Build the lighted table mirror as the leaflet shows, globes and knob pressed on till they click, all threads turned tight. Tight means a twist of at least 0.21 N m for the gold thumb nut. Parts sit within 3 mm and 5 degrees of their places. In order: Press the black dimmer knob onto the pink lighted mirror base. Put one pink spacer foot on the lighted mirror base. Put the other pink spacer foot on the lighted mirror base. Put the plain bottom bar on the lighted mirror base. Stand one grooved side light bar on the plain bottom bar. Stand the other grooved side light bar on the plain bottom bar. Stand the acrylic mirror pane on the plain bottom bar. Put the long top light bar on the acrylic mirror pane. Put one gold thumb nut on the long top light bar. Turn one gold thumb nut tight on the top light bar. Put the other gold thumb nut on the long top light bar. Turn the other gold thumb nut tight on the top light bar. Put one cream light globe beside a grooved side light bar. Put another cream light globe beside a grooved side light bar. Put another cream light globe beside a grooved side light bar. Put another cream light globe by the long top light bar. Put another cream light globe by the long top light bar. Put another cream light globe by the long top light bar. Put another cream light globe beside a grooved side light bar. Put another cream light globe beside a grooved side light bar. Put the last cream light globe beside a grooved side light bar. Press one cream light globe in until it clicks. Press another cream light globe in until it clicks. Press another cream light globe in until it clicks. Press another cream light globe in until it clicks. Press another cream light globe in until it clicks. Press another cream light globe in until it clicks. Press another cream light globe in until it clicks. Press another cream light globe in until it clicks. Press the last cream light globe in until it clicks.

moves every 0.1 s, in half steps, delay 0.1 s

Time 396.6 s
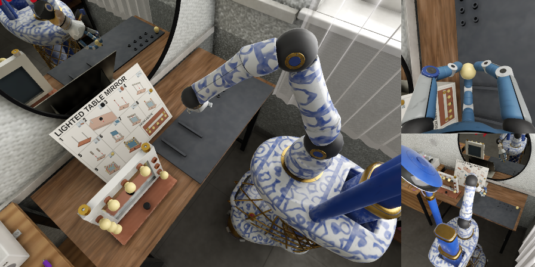C559 R494685395502578562538557427025t500479646i518510645m482511645e553583351

R463492379527434481500
R465496379530436484500
R467498377532436485500
R468500376533438487500i488493494m509495496
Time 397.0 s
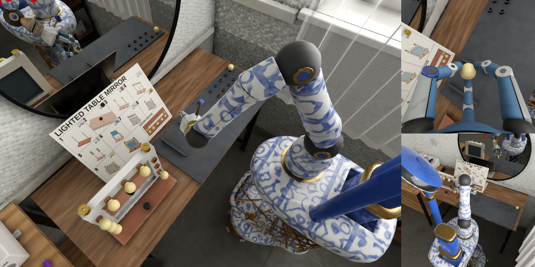C559 R486683369479565573572561467025t500479646i518510645m482511645e550583339

R471502376535440488500e467520450
R474504373536440492500e467526447
R478504371534440495500
R481504374533442499500
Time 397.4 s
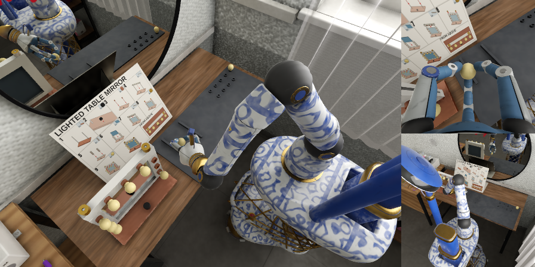C559 R479683346455551573581558510025t500479646i518510645m482511645e544586331

R480504384530446502500
R477504405524454503500
R474502432517464502500
R470500471510478501500
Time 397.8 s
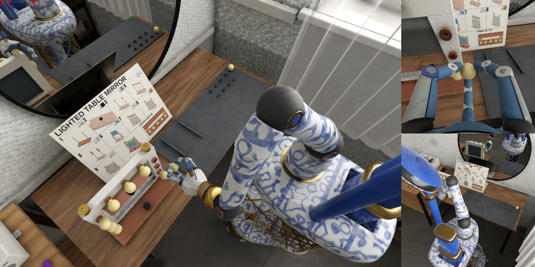C559 R474683321429536560569551551025t500479646i518510645m482511645e540592319

R470500500504490501500
R481500513
hold
hold
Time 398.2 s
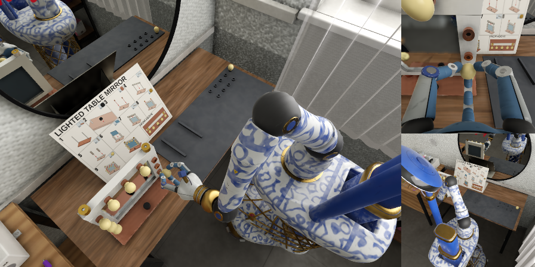C559 R468683318423533555563549560025t500479646i518510645m482511645e539594318

hold
R491498508
R482496514500498500500
R484498515
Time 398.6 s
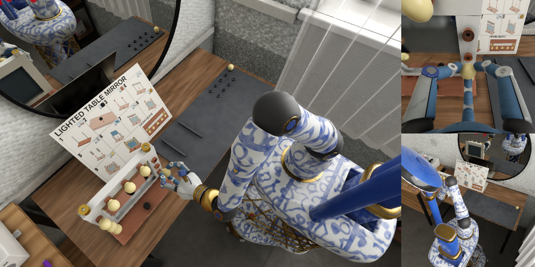C559 R467683319423532555563549560025t500479646i518510645m482511645e539593319

R491498511
R495498503
R496496502
R497496503503500503500
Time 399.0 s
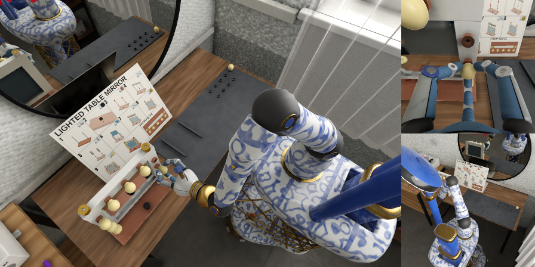C559 R465683321422532554563549561025t500479646i518510645m482511645e538593320

R499500502508500507500
R499506502518498513500
R499510502534496516500t500507497i490495495m507497498
R499512502560492505500t500505497i492495496m505498498e459564453
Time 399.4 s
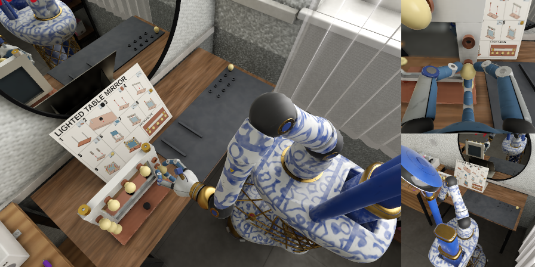C559 R465683321421526555560548564025t500479645i517510645m482511645e536596318

R497512503579492489500
R496510505588492473500t500505498m506498498
R495506503587496459500t500506498i491494496m508497498
R496502502579498452500t500507498i490493495m510496497
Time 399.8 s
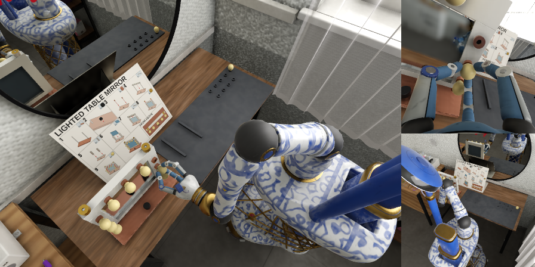C559 R464685321418502558558506581026t500479645i517511645m481511646e530608308

R497500503568500453500t500509497i489493494m511496496e506500484
R497500503542500470500
R497498503516500488500m510496496
hold
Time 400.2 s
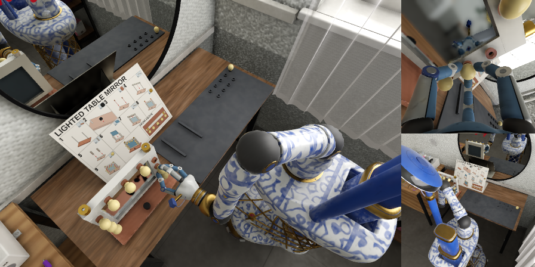C559 R464685321418498557551451571025t500480645i517510645m482511646e531609303

hold
Rt500506497i491494495m508497497
R499500502t500502499i497498499m503499499
Rt500499500i501500500m499500500
Rt500499500i501501500m499501500
Rt500498500i501501500m498501500
Rt500498500i502501500m498501500
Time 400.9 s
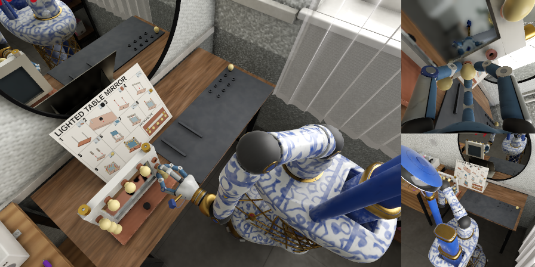C559 R464685321418498557551451571028t500478645i518511645m480512646e531609303

Rt500494500i505503500m495503500
Rt500494501i506503501
Rt500495501
Rm498501501
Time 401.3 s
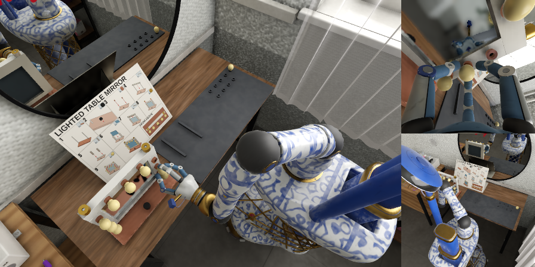C559 R463685322418499557551451571038t500473646i522513645m476514646e531609303

R503498500i502501501
R507498495t500499500
R514500491
R520500486
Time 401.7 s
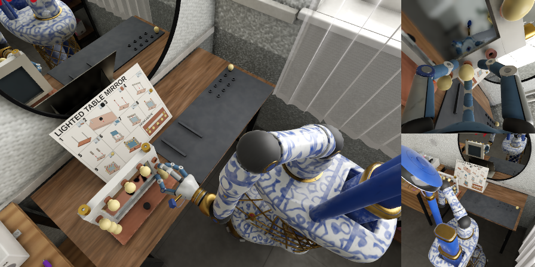C559 R464685321418499557551451571043t500471646i525515647m474515647e531609302

R528500480i499499500m501499500
R538500472t500504499i495497498m505497498
R545498473498504499500t500502500i499499500m501499500
R550490501493518499500t500503499i496497498m505497498
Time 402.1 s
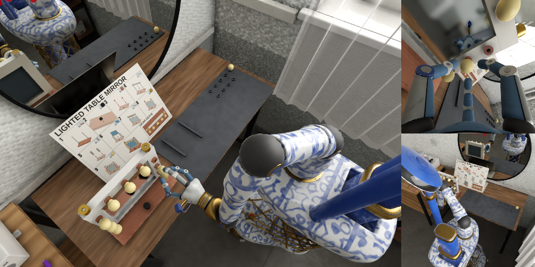C559 R470685317418499557550452571041t500471646i524514647m476514647e533609300

R550480536486532498500t500499501i501501501m499501501
R539474577479544497500
R527472606473552495500t500499501i502501501
R520472622467556498500
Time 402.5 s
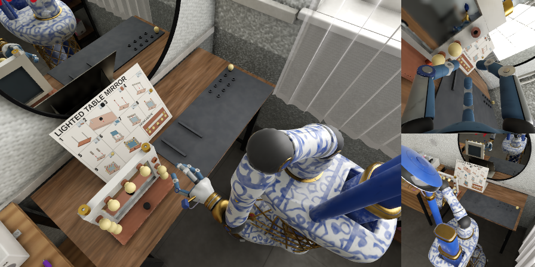C559 R480682324430506571563457565038t500472647i523513646m477513646e536603303

R521472628463558499500
R524476627463558502500
R526478624462556507500
R527482620461556511500
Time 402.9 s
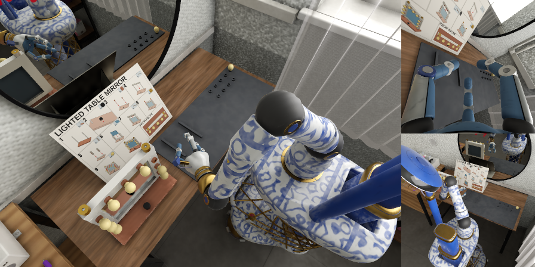C559 R485677350463527589584470544040t500472647i524514647m476514647e541591319

R530484620461556514500
R532488618463556518500
R532492618465558522500
R530494623468560525500
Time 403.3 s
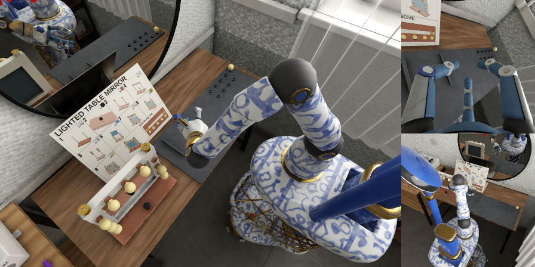C559 R494675379498553585599490508040t500472647i524514647m476514647e549583337

R531496628469560526500
R535500632472562529500
R540504634476564530500
R547508632478566528500
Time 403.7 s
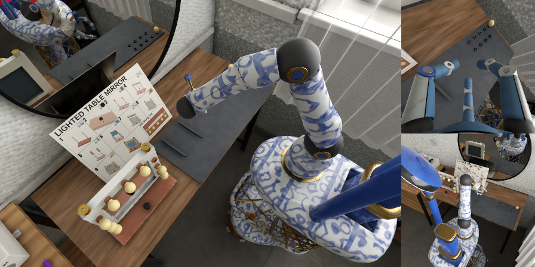C559 R502675405520572567593507465040t500472647i524514647m476514647e552583351

R554512630479568527500
R559516627482570527500
R562522624482568527500
R564528618480568525500
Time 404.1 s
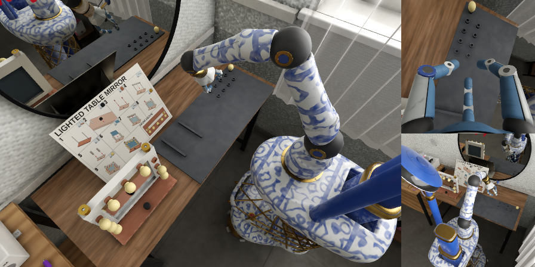C559 R514678431532585542563514423040t500472647i524514647m476514647e553589368

R565534616479566527500
R565538616481564528500
R565540616481562531500
R563542619487558533500
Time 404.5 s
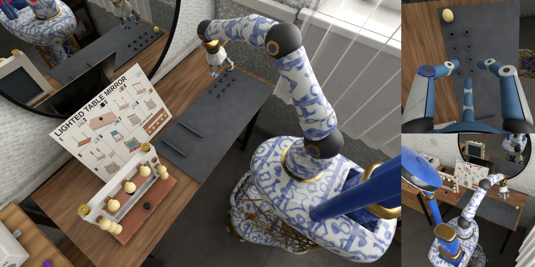C559 R528686455527595513517508402040t500472647i524514647m476514647e559603390

R558542618491550535500
R552542607496540531500
R543542591502530525500
R525540559504518517500
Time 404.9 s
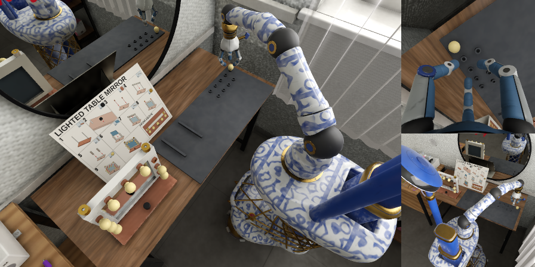C559 R539695478507600500482501402040t500472647i524514647m476514647e569621406

R509534529503508508500
R499520510
hold
R498500499502500501500
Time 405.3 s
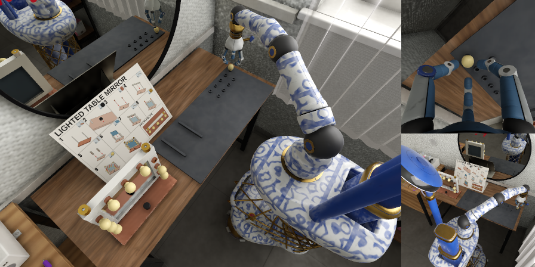C559 R541700484501600501476501403040t500472647i524514647m476514647e571626409

hold
R500498500
hold
hold
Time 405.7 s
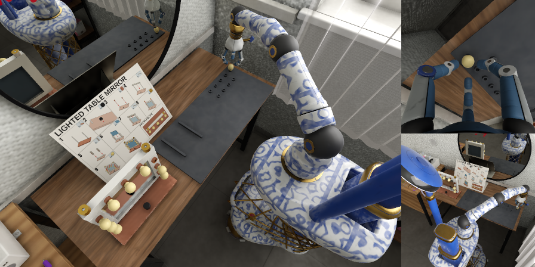C559 R541700484500600502476502403040t500472647i524514647m476514647e571626409

R501522498
R500542500
R500548500
R500540500
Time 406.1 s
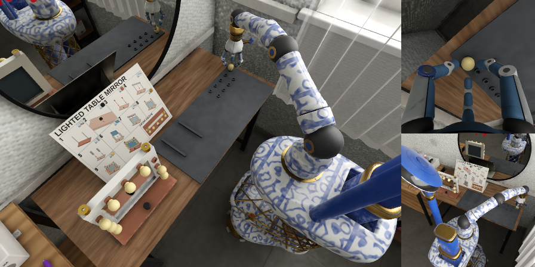C559 R541706484500600502476502403040t500472647i524514647m476514647e571628410

R500522500
R500510500
hold
Rt500503500i497499500m503498500
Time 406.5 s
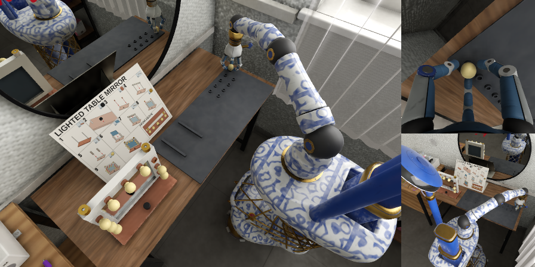C559 R541710484500600502476502403040t500472647i524514647m476514647e570630410

R500498500t500506500i495498500m505497500
hold
Rt500506500i496497500m505497500
Rt500505500i496497500m504497500
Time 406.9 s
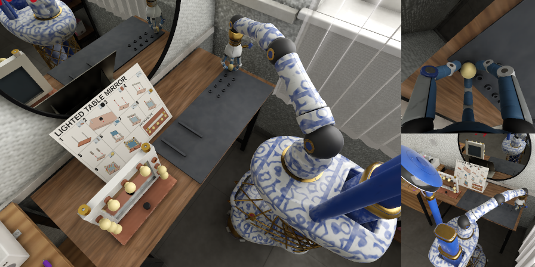C559 R541710484500600502476502403031t500477647i520512647m480512647e570630410

Rt500502499i497498499m503498499
Rt500506497i492495496m508495496
Rt500510495i487493493m513492493
Rt500511495i486492493m513492493
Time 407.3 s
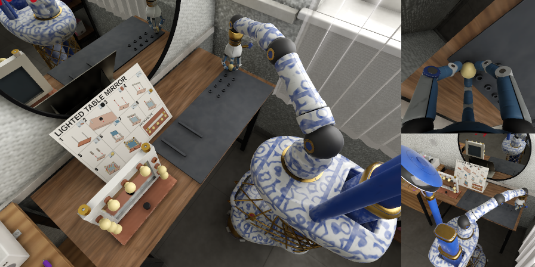C559 R541710484500600502476502403026t500479647i519511647m482510647e570630410

Ri487493493
Ri487493494
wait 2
R500488500
R500476497
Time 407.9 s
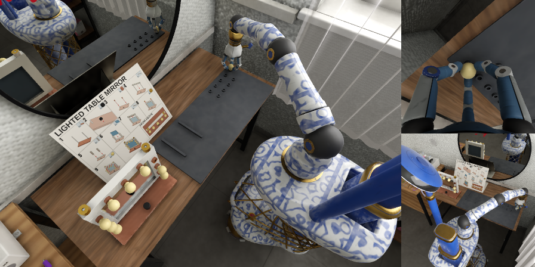C559 R541710484500600502476502403025t500480646i518510646m483510646e570630410

R496464489500498497500
R490458472498496493500
R476454442496490489500
R465456413498484485500
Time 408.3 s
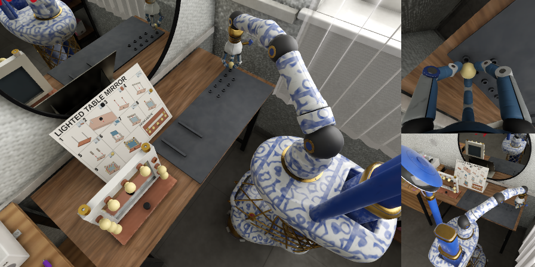C559 R540704481502600502478502403025t500480646i518510646m483510646e570624408

R456458389500478479500
R451460380504474477500
R451462374509468478500
R451464371512464481500
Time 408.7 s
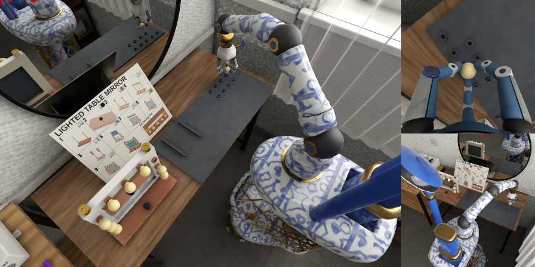C559 R531694458517598505495506400025t500480646i518510646m483510646e561601390

R451468371515462483500
R449470370518458486500
R449472370521454489500
R449476370521452492500
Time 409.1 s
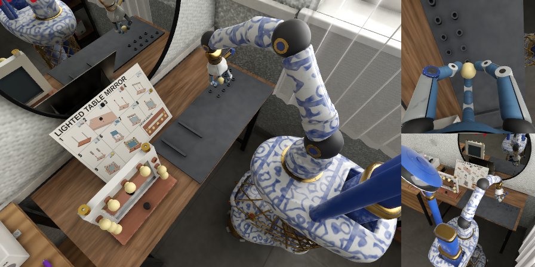C559 R522689435523595520521516403025t500480646i518510646m483510646e558590374

R449480370521448492500
R448480372522446493500
R449482373522446496500
R449484373522444496500
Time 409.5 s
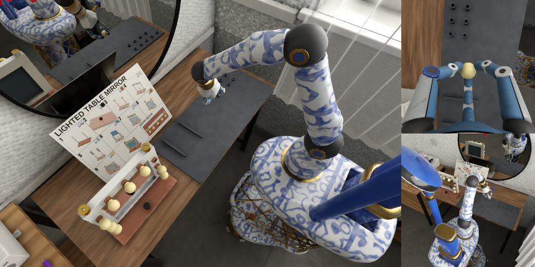C559 R510684408516589543555528421025t500480646i518510646m483510646e559581355

R449484373524444497500
R449484373525442498500
R452484373527442500500
R452486373528442501500
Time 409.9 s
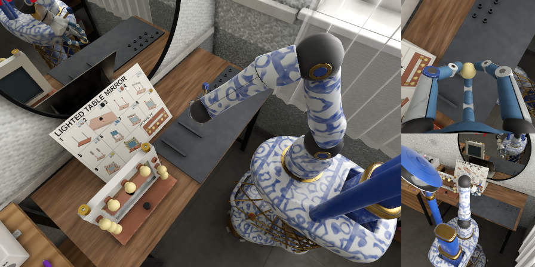C559 R499680382496579562581538456025t500480646i518510646m483510646e560577341

R451484374530442505500
R450484376532442507500
R451482377533444508500
R451482377533446511500
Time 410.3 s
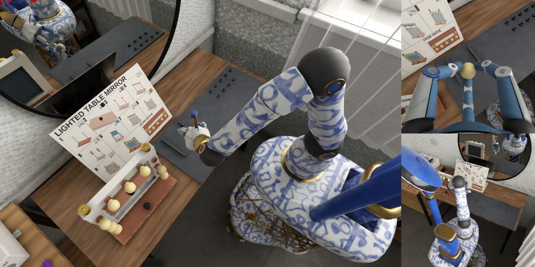C559 R487676355466563570589545502025t500480646i518510646m483510646e559577330

R454480377529448515500
R458480381525452517500
R462484398521458516500
R465486421517466515500
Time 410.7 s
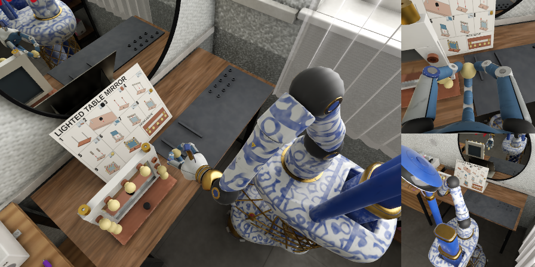C559 R477672329436544564576548543025t500480646i518510646m483510646e554581320

R466492457511478509500
R470496489505488504500
R480498504
hold
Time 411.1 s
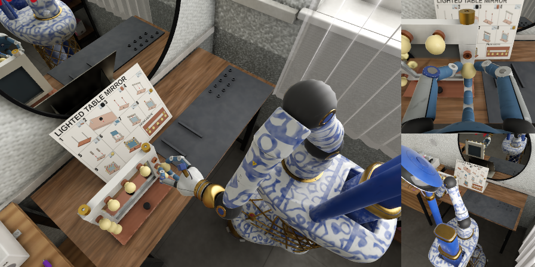C559 R469669318423534555564548560025t500480646i518510646m483510646e551583317

hold
hold
hold
R500500500502500501500
R496500505
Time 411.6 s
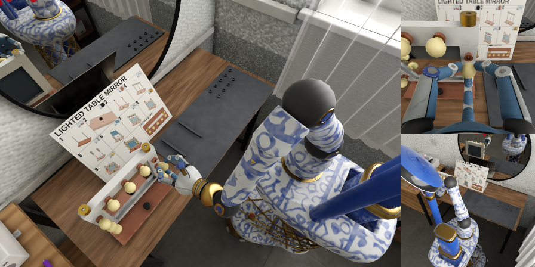C559 R468669318423534555564548560025t500480646i518510646m483510646e551584317

R489502509
R487502512
R489500509
R492498506
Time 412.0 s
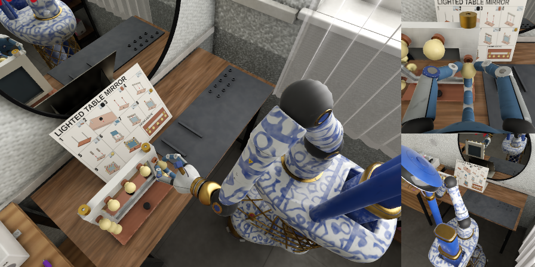C559 R467669320423533555564548560025t500480646i518510646m483510646e550584317

R496496505
R497496503500500503500
R499498502503500505500
R499504502505500515500
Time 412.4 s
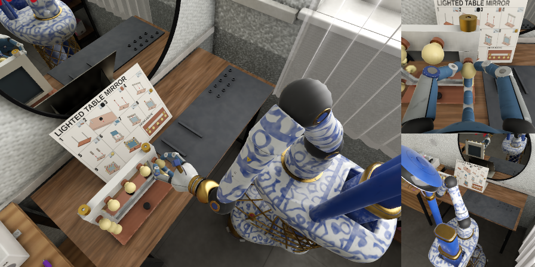C559 R465669321423532555563548560025t500480646i518510646m483510646e550584317

R499508502507502528500
R499512502496506547500
R497514500476510567500
R496512502452508575500
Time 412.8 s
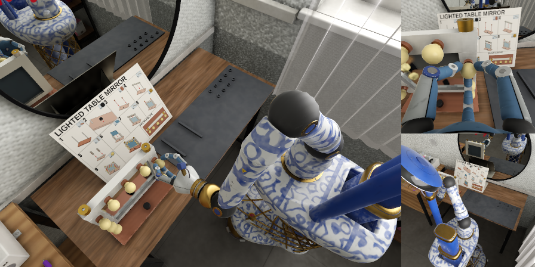C559 R465670321419513557551564558025t500480646i518511646m482510646e541593311

R497508503437506572500
R496504505430502564500
R496502505429502557500
R497500503445500542500i487494494m513492493
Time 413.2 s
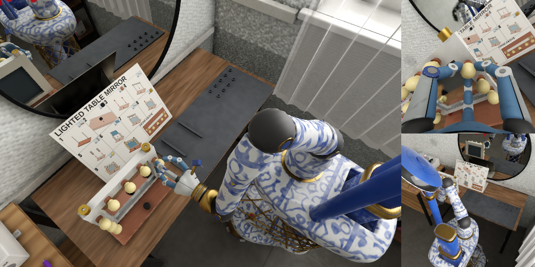C559 R464671321418499558516595525025t500480646i518511646m483510646e536599310

R497500503472500520500
hold
Re498500509
hold
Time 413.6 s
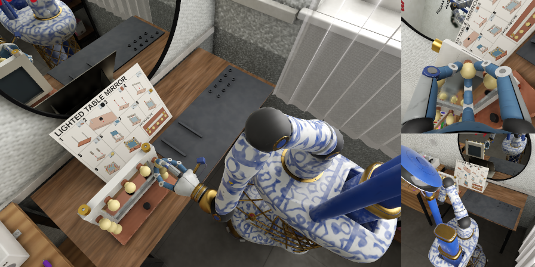C559 R464671321418498558497600500025t500480646i518510646m483510646e535600312

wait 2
R499500502t500505498i493497497m506496497
Rt500499500i500499500m501500500
Ri501500500m499500500
Rt500499500i501501500m499501500
Rt500498500i501501500m498501500
